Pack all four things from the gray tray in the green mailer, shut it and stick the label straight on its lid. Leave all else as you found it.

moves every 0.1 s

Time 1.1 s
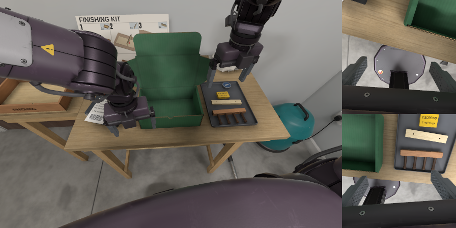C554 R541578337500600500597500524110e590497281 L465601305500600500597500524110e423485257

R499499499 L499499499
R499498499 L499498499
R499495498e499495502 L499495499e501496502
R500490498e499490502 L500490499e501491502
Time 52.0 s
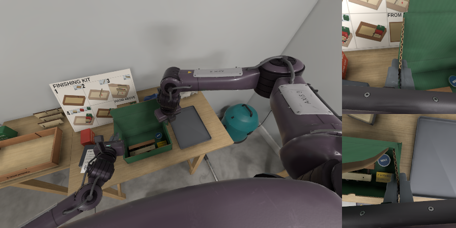C554 R490647343492597521589497546002e565559320 L430648326485546588599502515002e384599216

R496509486512517508500 L512508491514483501500
R499512486516512509500 L511511490518488502500
R501515487519506510500 L509513488521493504500e542526491
R502517487521503509500 L507515487521497506500e543522484
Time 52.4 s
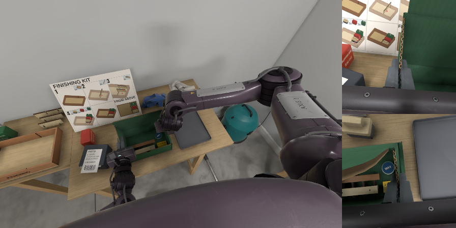C554 R488653338486588545596501528002e569566317 L434654322467520592594498534002e403614215

R503517488520501508500e505503498 L505515488520499507500e541518487
R505511493513497502500e499491503 L502510492512503506500e521508492
R505503499505493497520 L499503497503505505500e499499494
R502500501501495497500 L498500499
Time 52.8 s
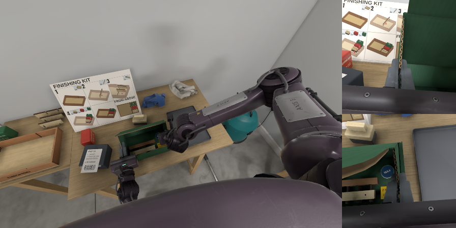C554 R490658335480576561595499532002e569564318 L434658319469500595595500531002e411618211

L499500499500501501500
R501499499
hold
L501499499
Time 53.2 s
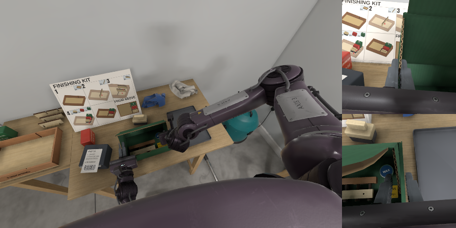C554 R490658335480577561594498534022e570564318 L434658319470500595595501530002e410617211

hold
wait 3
R499499499 L500499498
hold
hold
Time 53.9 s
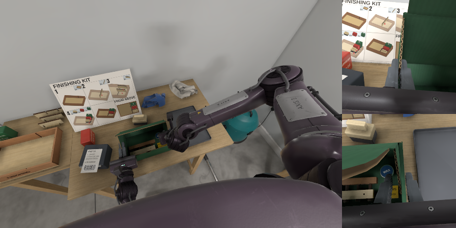C554 R490658335480577561594498534022e570564318 L434658319470500595595501530002e410617210

hold
R506479488500498499538
R513459479499495498500e523490494
R523456488498488494500 L500499499
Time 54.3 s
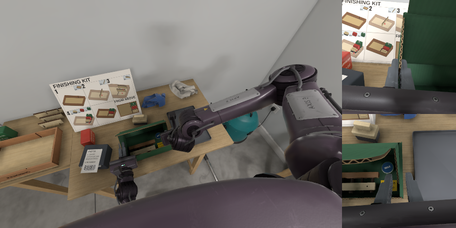C554 R494647330478578559592497540029e575562316 L434658319470500595595501530002e410617210

R529460501496481491500
R529463508495478490500
R525466510495478489500
R513472515495478489500
